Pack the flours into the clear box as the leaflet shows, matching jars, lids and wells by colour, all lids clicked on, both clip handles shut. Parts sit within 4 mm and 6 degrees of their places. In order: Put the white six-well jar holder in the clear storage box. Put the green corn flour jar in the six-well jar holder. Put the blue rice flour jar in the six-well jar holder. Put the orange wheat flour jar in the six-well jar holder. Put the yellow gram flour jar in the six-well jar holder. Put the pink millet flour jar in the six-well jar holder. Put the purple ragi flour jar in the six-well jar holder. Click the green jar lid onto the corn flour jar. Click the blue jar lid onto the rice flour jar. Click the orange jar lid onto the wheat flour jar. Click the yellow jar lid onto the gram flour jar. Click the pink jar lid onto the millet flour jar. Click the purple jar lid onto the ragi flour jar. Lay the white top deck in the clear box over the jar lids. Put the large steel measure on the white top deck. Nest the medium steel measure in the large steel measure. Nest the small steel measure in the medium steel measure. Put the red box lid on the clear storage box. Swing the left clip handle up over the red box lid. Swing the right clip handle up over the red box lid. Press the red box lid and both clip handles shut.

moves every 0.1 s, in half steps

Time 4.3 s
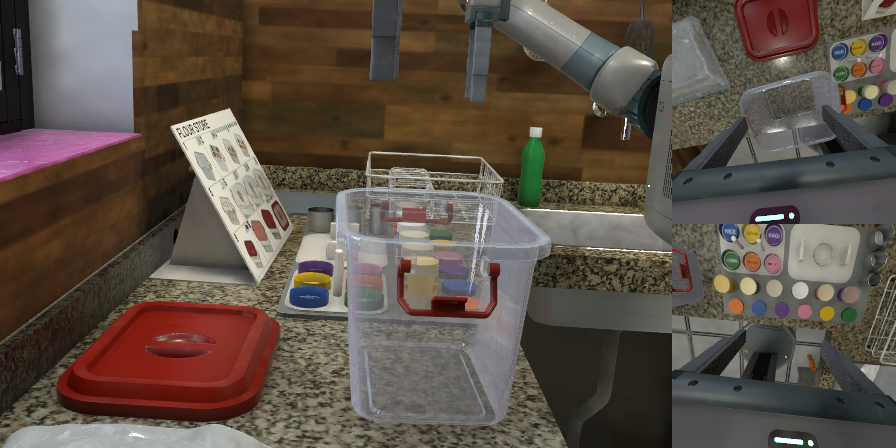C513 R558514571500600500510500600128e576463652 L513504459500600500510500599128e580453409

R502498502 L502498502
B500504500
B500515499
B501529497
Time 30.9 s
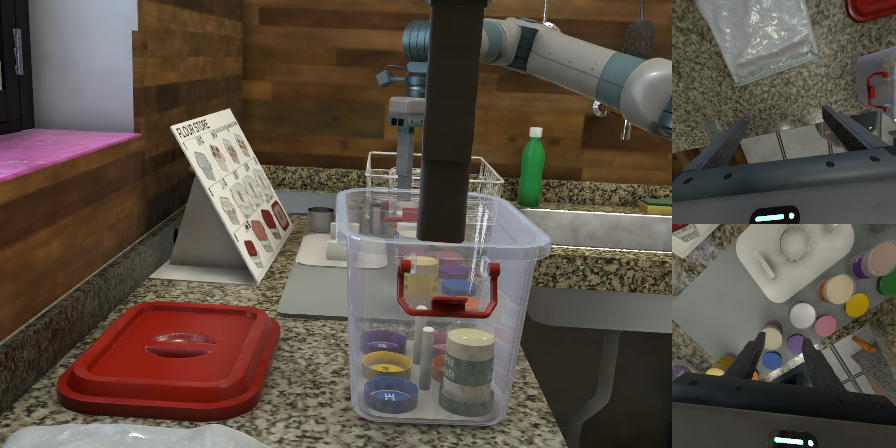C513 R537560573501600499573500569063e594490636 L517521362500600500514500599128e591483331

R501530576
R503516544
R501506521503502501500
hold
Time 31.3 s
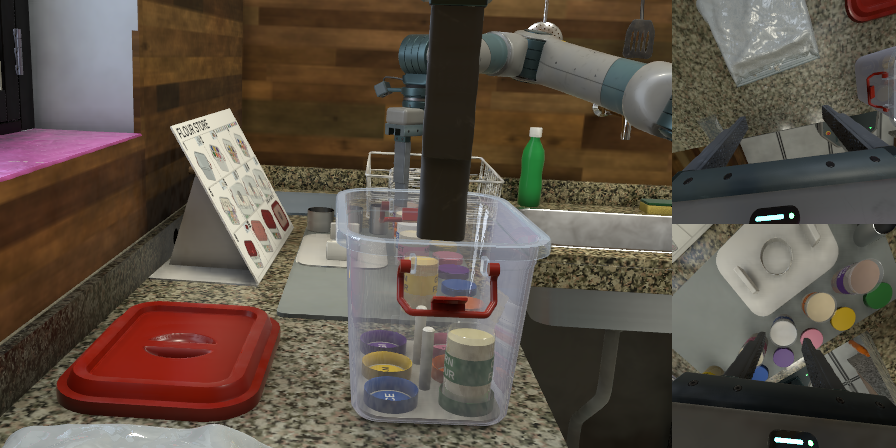C513 R537564583500600500573500569063e600494640 L517521362500600500514500599128e591483331

hold
R502498499
hold
hold
R502498499
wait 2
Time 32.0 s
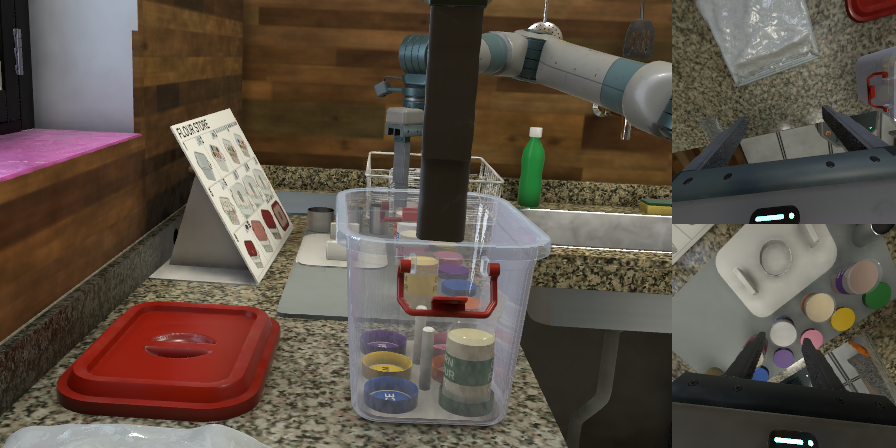C513 R536564583500600500573500568063e600494640 L517521362500600500514500599128e591483331

R502518499498500501507
R502538499
R502552499
R501548502e490514497
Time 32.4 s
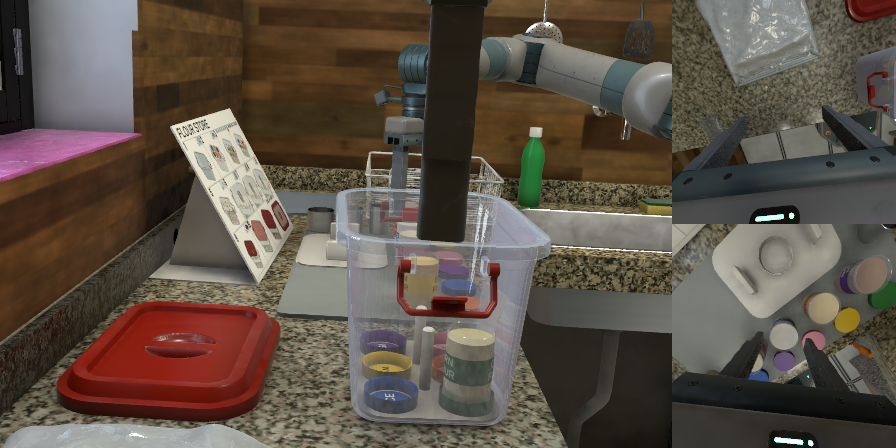C513 R536569583500600500573500568070e599497640 L517521362500600500514500599128e591483331

R501530502
R503514501
hold
hold
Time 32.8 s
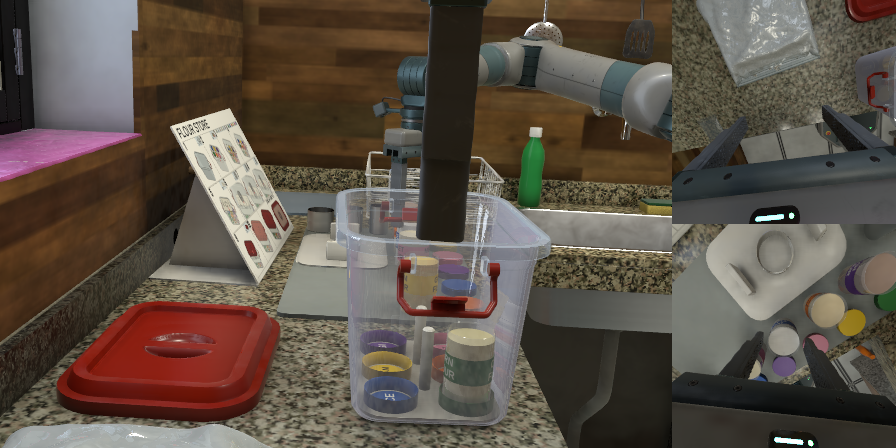C513 R536573583500600500573500568070e599498640 L517521362500600500514500599128e591483331

hold
R502498499500500500479
hold
hold
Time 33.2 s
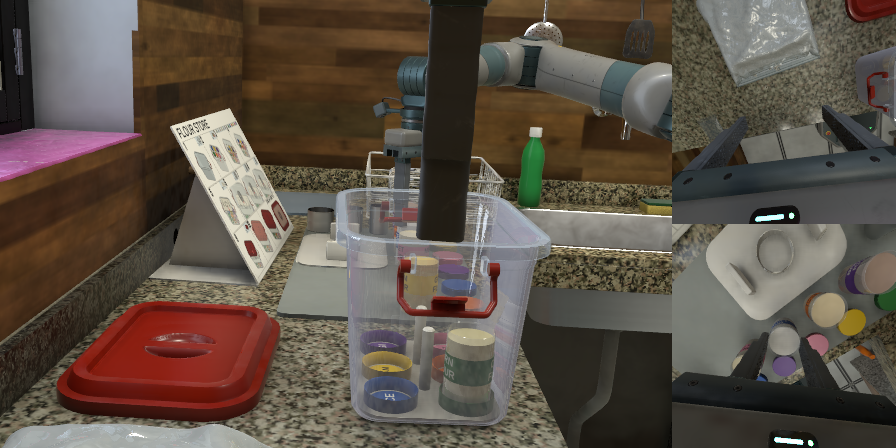C513 R536573583500600500573500568053e599497640 L517521362500600500514500599128e591483331

hold
R503494501
R503470501500500500494
R502438499
R501402497
